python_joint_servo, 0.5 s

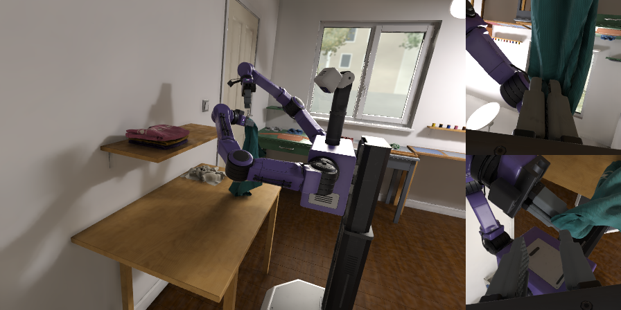R joints 134 21 76 48 101 148 -36, 477 -96 520, -30 54 -79, 31 -72 -61, 35. L joints 93 26 112 83 -6 -81 -34, 447 -77 426, -41 -87 -26, 90 -43 0, 7. Torso joints 667. Base. Camera 73 1133 638, 34 -90 -29, -93 -37 7
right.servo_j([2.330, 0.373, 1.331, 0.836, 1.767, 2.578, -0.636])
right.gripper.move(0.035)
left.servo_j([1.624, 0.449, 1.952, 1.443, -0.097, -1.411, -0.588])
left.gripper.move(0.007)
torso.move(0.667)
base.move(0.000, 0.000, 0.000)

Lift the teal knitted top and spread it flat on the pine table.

right.servo_j([2.445, 0.627, 1.312, 0.997, 1.740, 2.510, -0.321])
right.gripper.move(0.040)
left.servo_j([1.740, 0.523, 1.922, 1.474, -0.142, -1.481, -0.445])
left.gripper.move(0.005)
